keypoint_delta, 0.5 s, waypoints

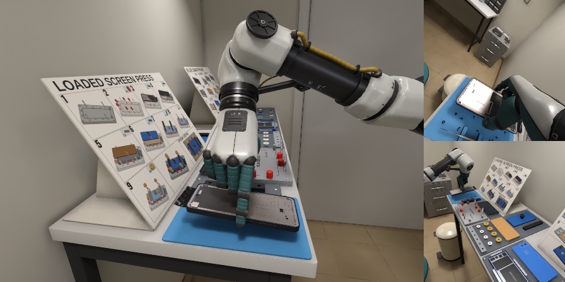R 40 193 298, 0 100 0, -24 0 -97, 47, tips 15 6 125, 15 92 127, 6 45 63, -10 42 56, -22 42 51. Base. Camera 240, -2 31 95, 100 6 0

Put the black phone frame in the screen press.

R517465551513500476490499518t501513500i500488501m500500500r500500500l500500500
